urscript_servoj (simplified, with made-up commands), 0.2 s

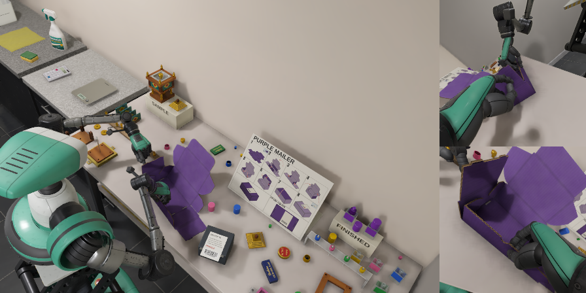R joints 46 25 -60 119 25 -99 61, 412 -6 904, -13 -1 -99, 99 10 -13, 0, tips 16 45 122, 20 57 125, 4 57 123, -13 54 121, -27 55 108. L joints 60 63 -64 87 132 -70 -83, 463 209 930, -2 -34 -94, 2 94 -34, 0, tips 32 -78 94, 29 -111 121, 5 -40 64, -10 -37 59, -22 -38 54. Torso joints 279. Base. Camera -49 -924 2267, 47 53 -71, 78 -62 5
right: servoj([0.8095, 0.4368, -1.0398, 2.0742, 0.4302, -1.7294, 1.0590])
right: rq_move(255)
right: set_thumb([0.016, 0.045, 0.122])
right: set_index([0.020, 0.057, 0.125])
right: set_middle([0.004, 0.057, 0.123])
right: set_ring([-0.013, 0.054, 0.121])
right: set_little([-0.027, 0.055, 0.108])
left: servoj([1.0500, 1.0912, -1.1135, 1.5189, 2.3068, -1.2251, -1.4540])
left: rq_move(255)
left: set_thumb([0.032, -0.078, 0.094])
left: set_index([0.029, -0.111, 0.121])
left: set_middle([0.005, -0.040, 0.064])
left: set_ring([-0.010, -0.037, 0.059])
left: set_little([-0.022, -0.038, 0.054])
set_torso([0.279])
set_base([0.000, 0.000, 0.0000])

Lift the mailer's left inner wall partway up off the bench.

right: servoj([0.8034, 0.4377, -1.0451, 2.0624, 0.4333, -1.7213, 1.0552])
right: set_thumb([0.018, 0.071, 0.108])
right: set_index([0.020, 0.033, 0.113])
right: set_middle([0.004, 0.054, 0.122])
right: set_ring([-0.013, 0.053, 0.121])
left: servoj([1.0276, 1.1087, -1.0942, 1.4473, 2.3265, -1.2868, -1.5209])
left: set_thumb([0.033, -0.078, 0.095])
left: set_index([0.028, -0.112, 0.121])
left: set_middle([0.006, -0.040, 0.063])
set_base([0.000, 0.000, -0.0001])
